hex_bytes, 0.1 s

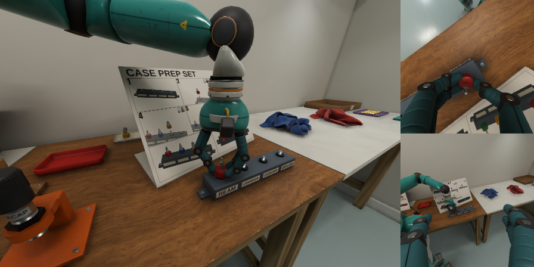R 298 -192 -126, -19 35 92, 98 3 19, 126, tips 0 -75 146, 12 74 147, -12 74 147. L 44 178 242, 0 100 0, -99 0 15, 18, tips 0 18 145, 12 -17 147, -12 -17 146. Head 41 22. Camera 238, 0 38 92, 100 0 0

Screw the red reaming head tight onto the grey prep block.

800800800800800800000800800800800800800800800800800800800800800800FA980081A80D8007ED8058007EC803800800
